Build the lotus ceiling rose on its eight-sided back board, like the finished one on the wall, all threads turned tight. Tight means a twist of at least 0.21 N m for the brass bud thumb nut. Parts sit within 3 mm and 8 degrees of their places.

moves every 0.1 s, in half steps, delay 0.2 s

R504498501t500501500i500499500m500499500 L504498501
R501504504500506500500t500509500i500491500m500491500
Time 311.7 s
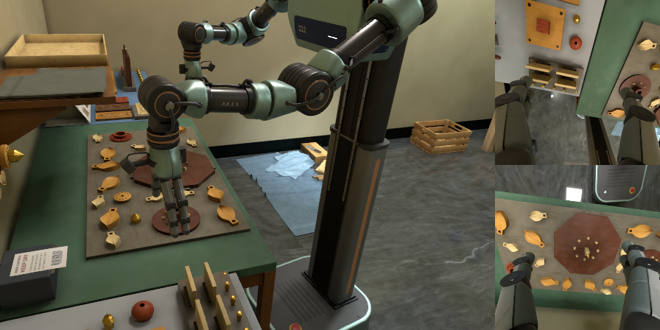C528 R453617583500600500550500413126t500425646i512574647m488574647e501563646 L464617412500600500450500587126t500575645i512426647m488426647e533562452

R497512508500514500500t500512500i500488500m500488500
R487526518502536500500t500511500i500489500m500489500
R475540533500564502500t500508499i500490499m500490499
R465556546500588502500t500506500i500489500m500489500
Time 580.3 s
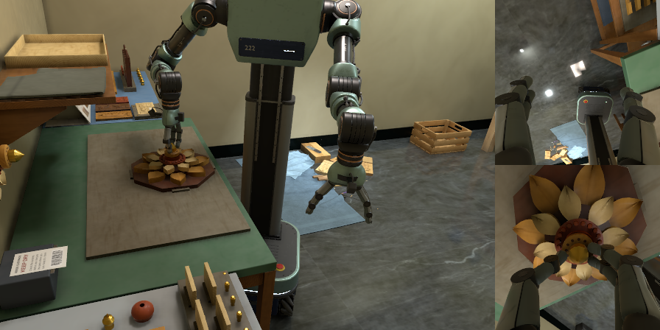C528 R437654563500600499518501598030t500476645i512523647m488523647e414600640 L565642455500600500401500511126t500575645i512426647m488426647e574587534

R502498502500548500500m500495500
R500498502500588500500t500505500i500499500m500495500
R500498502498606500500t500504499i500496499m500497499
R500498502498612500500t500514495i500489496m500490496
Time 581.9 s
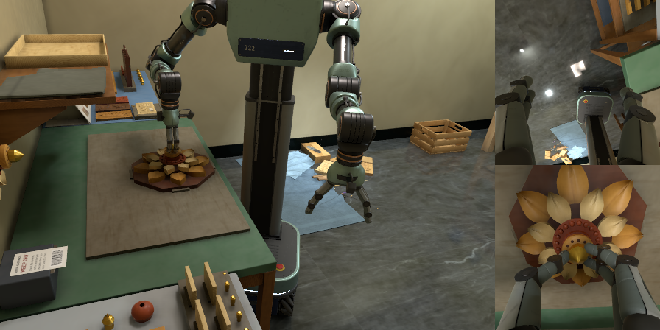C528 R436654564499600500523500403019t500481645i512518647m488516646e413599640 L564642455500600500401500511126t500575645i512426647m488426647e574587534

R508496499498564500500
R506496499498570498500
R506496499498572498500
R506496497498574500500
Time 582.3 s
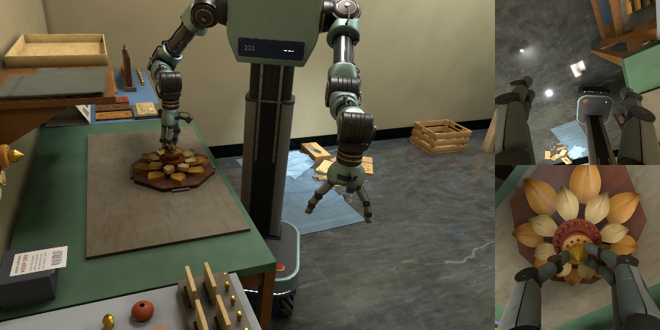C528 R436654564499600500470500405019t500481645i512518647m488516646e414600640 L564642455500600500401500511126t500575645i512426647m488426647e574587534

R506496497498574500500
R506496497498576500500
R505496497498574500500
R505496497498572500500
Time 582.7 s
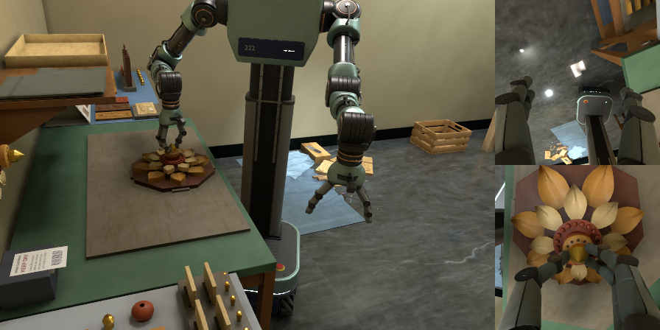C528 R436654564499600500424500435020t500481645i512518647m488517646e414600640 L565642455500600500401500511126t500575645i512426647m488426647e574587534

R505496497498554500500
R502496498498538500500m500482493
R502496500498526500500
R502496500500524500500
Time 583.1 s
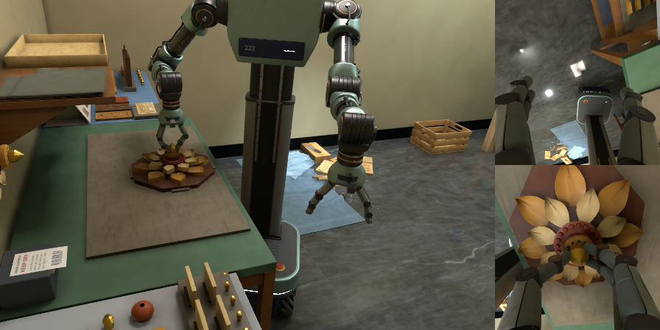C528 R437654564499600500403499475018t500482645i512516646m488519646e415601640 L565642454500600500401500511126t500575645i512426647m488426647e574587534

R502496500500526500500
R502498502500494500500t500521489m500480492
hold
hold
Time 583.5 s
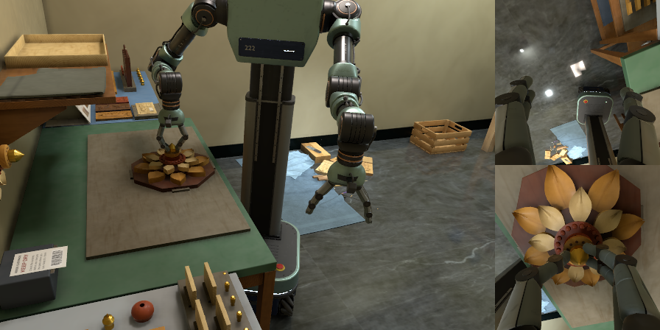C528 R437654563500600500401500490018t500482645i512516646m488519646e415601640 L565642455500600500401500511126t500575645i512426647m488426647e574587534

hold
hold
R502498502500510500500
R502498502498518500500
R502498502498522500500
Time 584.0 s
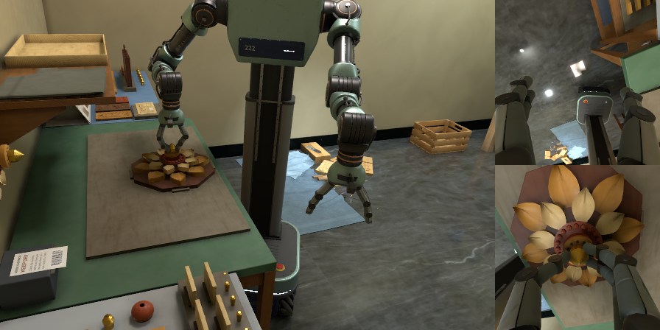C528 R437654563499600500401499484018t500482644i512516646m488519646e415601640 L565642455500600500401500511126t500575645i512426647m488426647e574587534

R502496502500520500500
R502496502500512500500
R502498502500506500500
hold
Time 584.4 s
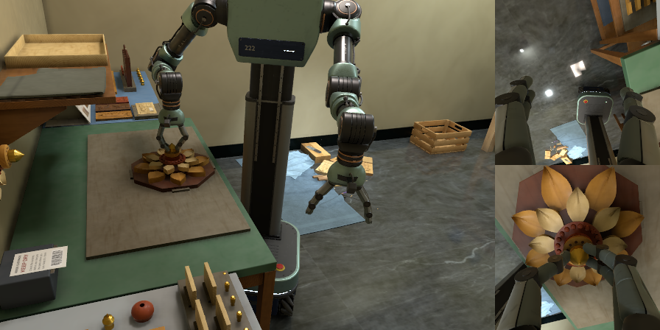C528 R437654563499600499400499497018t500482644i512516646m488519646e415601640 L565642455500600500401500511126t500575645i512426647m488426647e574587534

hold
Rt500511496i500492497m500489497
R502496502500502498500t500500501i500499500m500499500
Rt500499500i500501500m500501500
Rt500498500i500503500m500502500
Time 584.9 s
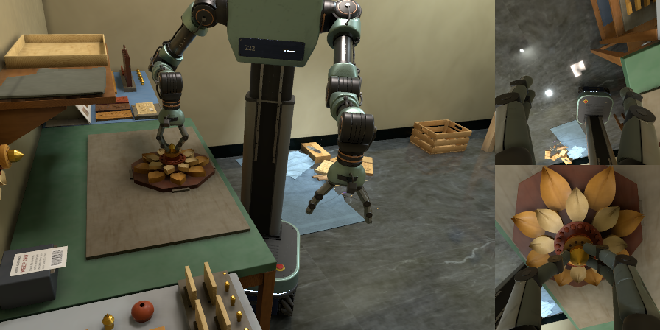C528 R437654563499600499400499498018t500482644i512516646m488519646e415601640 L565642455500600500401500511126t500575645i512426647m488426647e574587534

R501494504t500497499i500504499m500503499
R500488502t500492500i500511500m500507500
R495476493t500483501i500520500m500516500
R489464480t500482501i500522500m500517500
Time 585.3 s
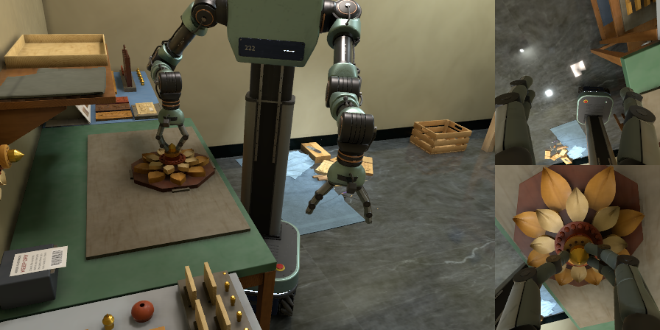C528 R437654563500600500400500499024t500479645i512519647m488522647e414600640 L565642455500600500401500511126t500575645i512426647m488426647e574587534

R474456456i500514500
R459450432500502500500t500493500i500506500
R451446418i500501500
R453444421500502500500
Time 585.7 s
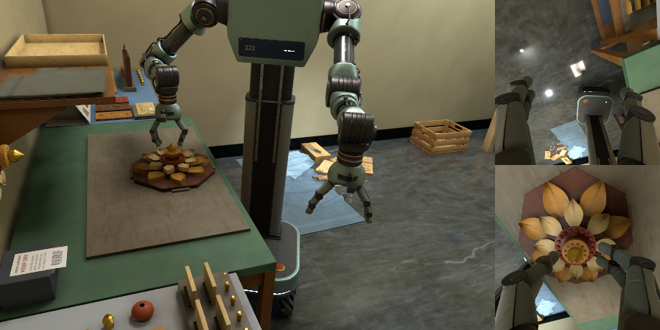C528 R434647558500600500400500499060t500462646i512540647m488538647e407596633 L565642455500600500401500511126t500575645i512426647m488426647e574587534

R464448440
R479456463
R490468486
R498478500
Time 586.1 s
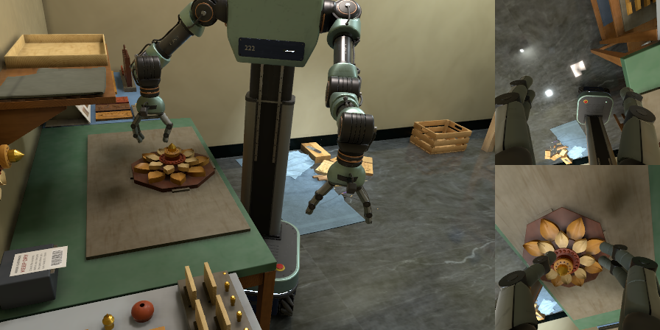C528 R425637543501600500400501500065t500459646i512541647m488540646e404597617 L565642454500600500401500511126t500575645i512426647m488426647e574587534

R500486502
hold
hold
hold
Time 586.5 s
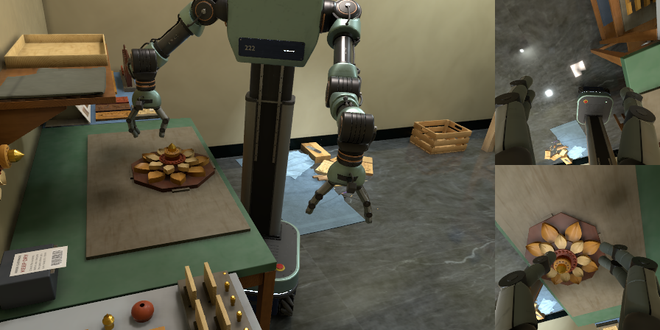C528 R423632540500600500400500500065t500459646i512541647m488540646e403595614 L565642455500600500401500511126t500575645i512426647m488426647e574587534

hold
hold
hold
hold
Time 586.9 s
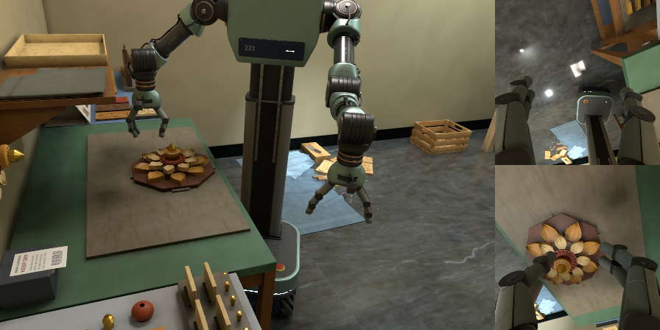C528 R423631540500600500400500500065t500459646i512541647m488540646e403595614 L565642455500600500401500511126t500575645i512426647m488426647e574587534

hold
hold
hold
hold
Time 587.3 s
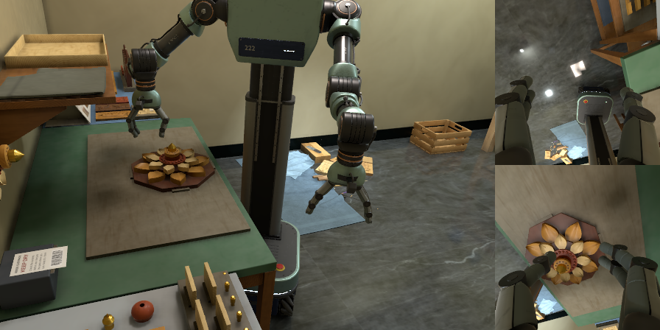C528 R423631540500600500400500500065t500459646i512541647m488540646e403595614 L565642455500600500401500511126t500575645i512426647m488426647e574587534

done
